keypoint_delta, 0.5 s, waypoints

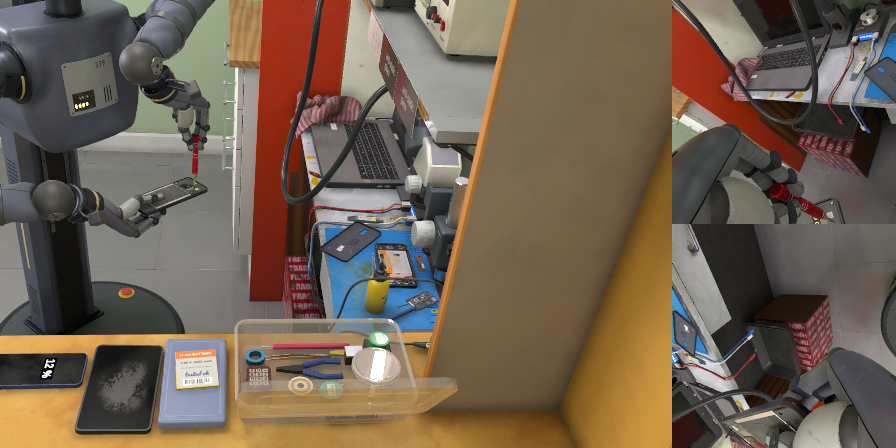R -277 799 1239, 67 -15 73, 23 97 -1, 2, tips 15 36 124, 21 53 125, 4 53 126, -12 50 120, -27 49 109. L -216 678 1278, 3 100 2, -54 3 -84, 0, tips 15 -41 124, 25 -55 127, 6 -50 125, -11 -42 56, -22 -42 51. Camera 1711, 6 55 83, 99 -10 0

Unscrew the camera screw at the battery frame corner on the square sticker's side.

R500501501501504500499496500t504529487i498478488m500497499r500497499l500500500 L495501514501499493519497460t503486495i496515494m500501499r500500500l500500500
